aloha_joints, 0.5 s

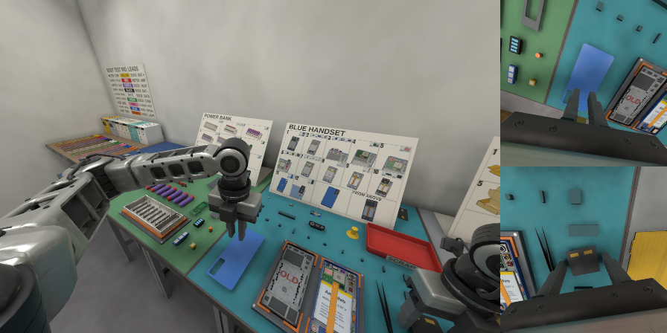R joints 103 43 -115 112 -87 71 -126, 403 -171 17, 0 0 -100, 21 -98 0, 67. L joints 76 59 -69 125 88 -101 74, 357 222 84, 1 1 -100, 16 -99 -1, 17. Torso joints 319. Base. Camera 119 46 421, 77 45 -46, 50 -87 0
[1.322, 1.027, -1.208, 2.180, 1.542, -1.770, 1.286, 0.15, 1.803, 0.757, -2.016, 1.957, -1.514, 1.245, -2.200, 0.61, 0.319, 0.000, 0.000, 0.000]

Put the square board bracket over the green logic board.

[1.322, 1.027, -1.208, 2.180, 1.542, -1.770, 1.285, 0.15, 1.804, 0.757, -2.016, 1.959, -1.514, 1.244, -2.199, 0.37, 0.319, 0.000, 0.000, 0.000]
